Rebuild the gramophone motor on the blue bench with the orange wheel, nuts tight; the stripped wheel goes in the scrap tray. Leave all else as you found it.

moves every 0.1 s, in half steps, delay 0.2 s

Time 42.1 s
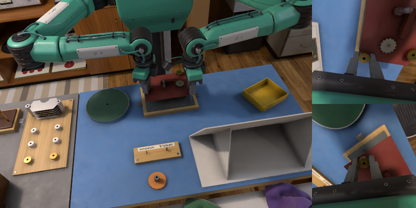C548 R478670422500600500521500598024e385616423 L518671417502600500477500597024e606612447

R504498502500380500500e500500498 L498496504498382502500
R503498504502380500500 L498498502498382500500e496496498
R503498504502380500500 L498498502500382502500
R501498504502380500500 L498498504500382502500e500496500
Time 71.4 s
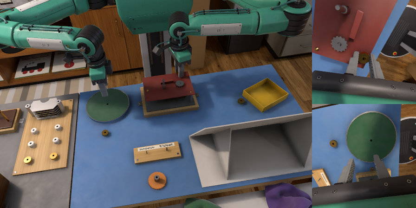C548 R440661415500600501487500599044e352612446 L508671442500600500448500585024e601616444

L498498502498380500500
L498498502500380500500
L500498502500380500500e496498500
L500498502500382498500
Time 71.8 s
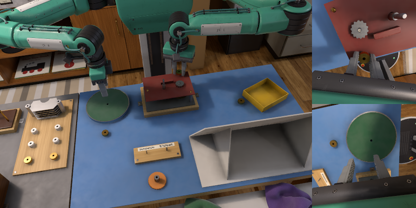C548 R440661415500600501487500599044e352612446 L508671442500600500401500512024e601616444

L500498502500382498500
L500498502498380498500e496498498
L500498502498388498500
L500498502500430500500
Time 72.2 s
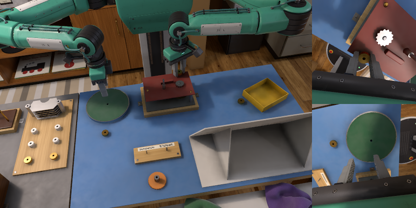C548 R440661415500600501487499599044e352612446 L508671442500600500428500430024e601615444

L500498502500482500510
L500498502500546500500
L500498502500594500500e500498500
L502500502502616500500
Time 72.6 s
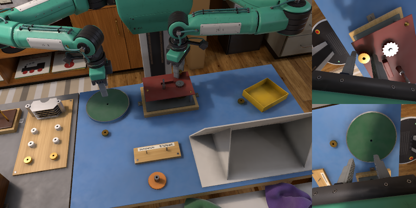C548 R440661415500600501487500599044e352612446 L508671442501600500448500415034e601615444

L502500502502620500500
L502498502500620500500
L502498502500620502500e500498502
L502498502502618500500
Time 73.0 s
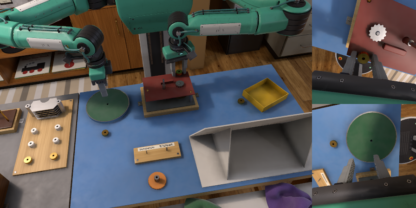C548 R440661415500600501487500599044e352612446 L508671442501600500401501484034e601616444

L502498502500618500500
L500500502500620500500
L502500502500620500500
L502498502500620500500e500500500
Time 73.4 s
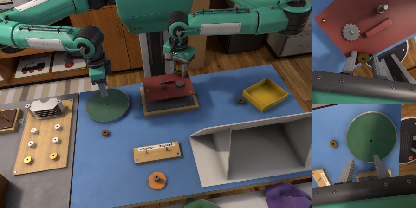C548 R440661415500600500487500599044e352612446 L508671442501600500426501567034e601616444

L502498502500620500500
L500498502500618500500
L500498502500618500500
L502498502500620500500e500500498
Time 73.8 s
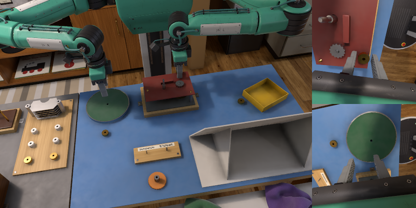C548 R440661415500600500487500599044e352612446 L508671442501600500506500600034e601616444

L502498502500620500500
L502498502500620500500
L502498502502620500500e500502498
L502500502502618500500
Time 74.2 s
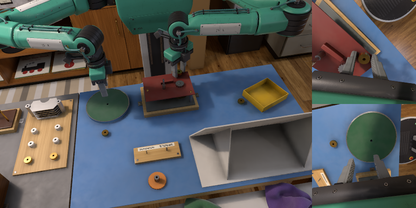C548 R440661415500600501487500599044e352612446 L508671442501600500582500557034e601616444

L500500502500618500500e504498500
L500498502500620502500
L502498502500620502500
L502498502500620500500
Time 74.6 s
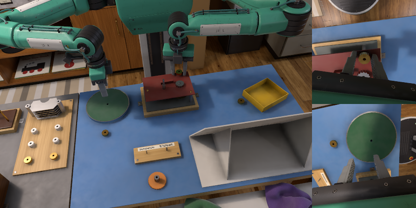C548 R440661415500600501487500599044e352612446 L508671442501600500596499472034e601616444

L502498502500610500500e498498500
L500498502500568500500
L500500502500516500466
L502500502500454500500
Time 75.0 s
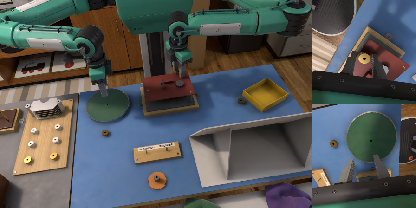C548 R440661415500600500487500599044e352612446 L508671442501600500542499409034e601616444

L502498500500406500500
L501498504500386500500
L501498504498382500500e502498498
L501498504498380500500
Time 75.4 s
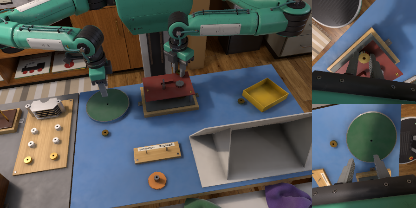C548 R440661415500600501487499599044e352612446 L508671442501600500584499445024e601617444

L500498504500380500500
L500498504500382500500e500498498
L499498506500382500500
L499498506500380500500
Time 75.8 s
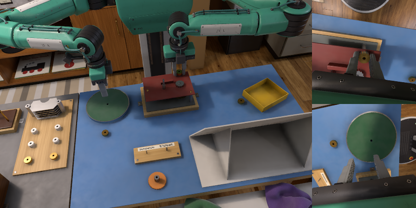C548 R440661415500600501487500599044e352612446 L508671442501600500595499531024e601616444

L498498504500380500500e498500498
L498498504500382500500
L498498504498382500500
L498498504500382500500e498498498
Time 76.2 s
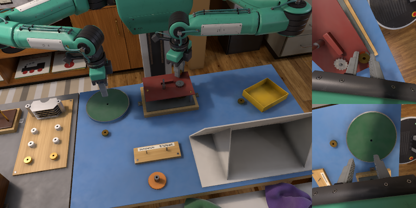C548 R440661415500600501487500599044e352612446 L509671442501600500545500589024e601616444

L498498504500382500500
L498498502498380500500
L498498502498380500500e498498500
L498498502498382500500
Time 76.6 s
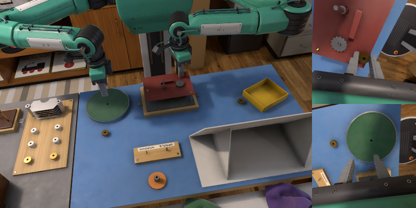C548 R440661415500600501487500599044e352612446 L509671442501600500460500591024e601616444

L498498502498382500500
L498498500498382500500e500498498
L498498502498382500500
Re502500498 L500498500498380502500e502496502
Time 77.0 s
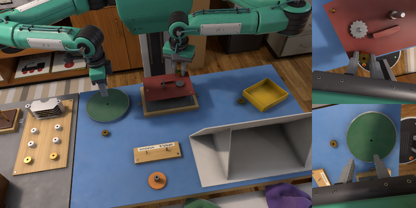C548 R440661415500600500487500599044e352612446 L508671442501600500403501526024e601616444

L500500500498380502500
L500498502500382500500
L500498502500390500500
L502494502498430500500
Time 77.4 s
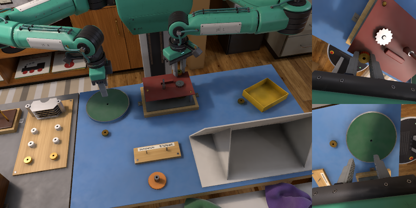C548 R440661415500600500487500599044e352612446 L508671442501600500419501441024e601615444

L502490502
hold
L500496502500500500500
hold
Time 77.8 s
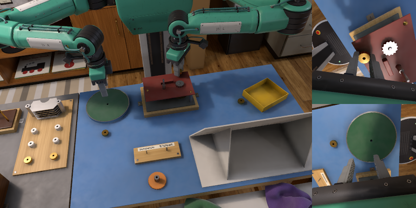C548 R440661415500600500487500599044e352612446 L508670442501600500450500413024e601615444

hold
R508498503500500500504 L502490502
R517498506 L504480500
R541498509 L508472499500508500500e507480505
R567498514498500500500 L519468494500518500500
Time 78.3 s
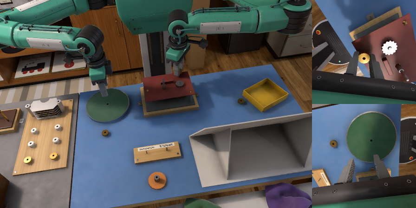C548 R440661415500600501487499599048e353612446 L508669442501600500450500413024e601614444

R592498520 L541478481500542500500
R610498524 L564492470502566500500
R616498523 L581498462502586500500
R612498522 L590502457500596500500
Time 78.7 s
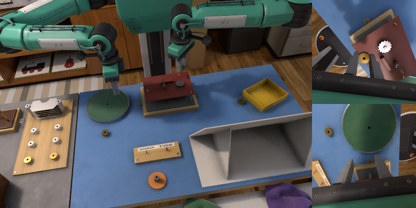C548 R456661418500600500487500599048e368611433 L514663439501600500432501427024e608612449

R610498524 L592512455500600500500
R608496523e604492458 L592524455500602500500
R608498523 L592544453500602500500e548522554
R608498521 L592566455500600500500e542528552
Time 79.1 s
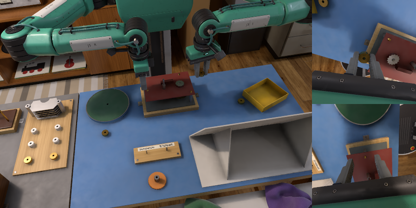C548 R478661422500600500487500599048e385611423 L531665430500600500402501480024e619614458

R598498520 L580576459498590500500e529530540
R582498518 L560582471498570500500
R555498513 L536574482498546498500
R527498507 L515560492498522498500
